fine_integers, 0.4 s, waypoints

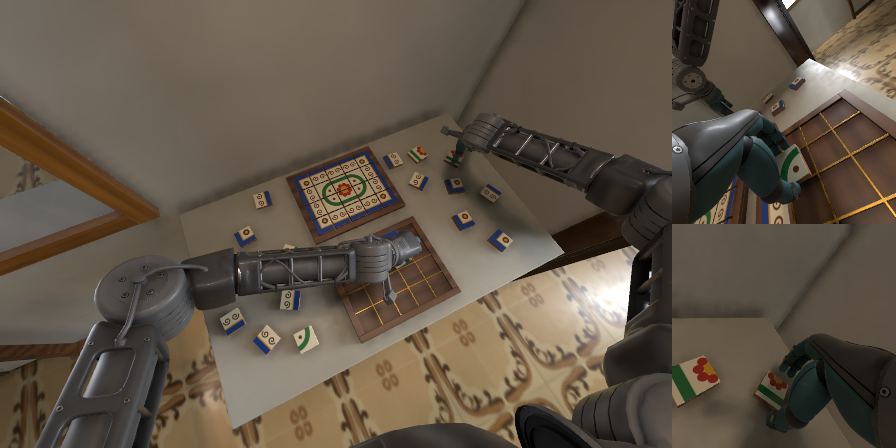R 593 -560 57, 1 -1 -100, 65 -76 1, 58, tips 15 10 124, 24 83 126, 6 84 126, -10 40 66. L 344 -243 59, 10 -9 -99, -19 98 -10, 46, tips 15 -16 124, 24 -77 125, 6 -77 125, -10 -42 57. Base. Head -19 67. Camera 215 -19 732, 37 -13 -92, -33 -95 0
59315,-56005,5732,29407,10803,35,5802,1459,1044,12434,2388,8321,12554,642,8371,12557,-997,4022,6565,34418,-24259,5860,-2947,30307,-1455,4621,1546,-1553,12407,2369,-7679,12545,634,-7670,12514,-1026,-4229,5728,0,0,0,-3327,11686

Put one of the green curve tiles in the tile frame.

60305,-57850,4162,29684,10101,4,5798,1453,1074,12433,2387,8290,12556,637,8340,12563,-998,3999,6551,34806,-25933,5135,-1470,30450,-1766,3166,1538,-2285,12353,2291,-7307,12461,628,-7301,12443,-1025,-4232,5720,4,2,2,-3320,11686
